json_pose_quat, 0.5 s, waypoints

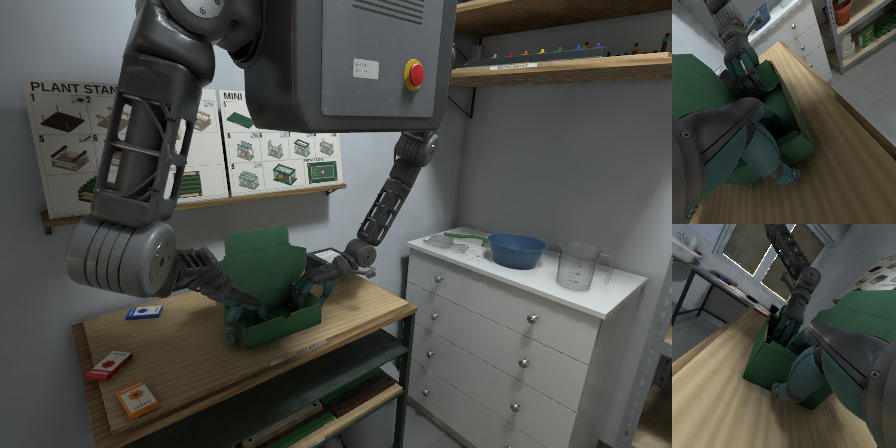R 257 -102 925, 7 46 -88, 14 87 47, 34, tips 14 23 124, 21 70 125, 4 72 125, -13 72 122. L 258 85 911, 0 4 -100, -2 100 4, 65, tips 15 -8 124, 21 -85 125, 4 -91 125, -12 -86 122. Base. Camera -505 443 1446, 73 -62 -29, -64 -77 2
{"right": {"position": [0.257, -0.102, 0.925], "rotation": [0.020, 0.075, 0.968, 0.240], "gripper": 0.034, "thumb": [0.014, 0.023, 0.124], "index": [0.021, 0.070, 0.125], "middle": [0.004, 0.072, 0.125], "ring": [-0.013, 0.072, 0.122]}, "left": {"position": [0.258, 0.085, 0.911], "rotation": [0.001, 0.010, -1.000, -0.021], "gripper": 0.065, "thumb": [0.015, -0.008, 0.124], "index": [0.021, -0.085, 0.125], "middle": [0.004, -0.091, 0.125], "ring": [-0.012, -0.086, 0.122]}, "base": [0.000, 0.000, 0.000]}

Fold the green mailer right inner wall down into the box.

{"right": {"position": [0.256, -0.107, 0.916], "rotation": [0.020, 0.075, 0.965, 0.251], "gripper": 0.008, "thumb": [0.016, 0.035, 0.122], "index": [0.021, 0.060, 0.123], "middle": [0.005, 0.064, 0.124], "ring": [-0.012, 0.068, 0.121]}, "left": {"position": [0.255, 0.090, 0.903], "rotation": [0.008, 0.010, -0.999, -0.032], "gripper": 0.061, "thumb": [0.016, -0.008, 0.124], "middle": [0.003, -0.083, 0.127]}}
